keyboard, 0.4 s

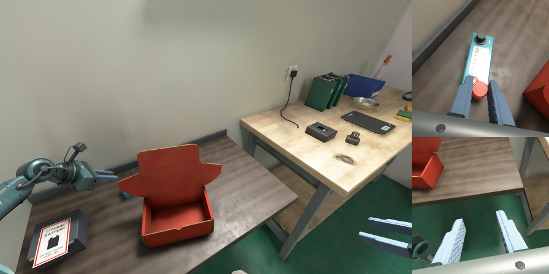R 361 385 185, -43 66 61, 81 -1 58, 45. L -342 484 424, 47 70 53, 75 -1 -66, 21. Base. Head 10 36. Camera 616, 0 59 81, 100 0 0

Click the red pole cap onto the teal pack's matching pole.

L> a7 f35 s6 i1 q1 x21
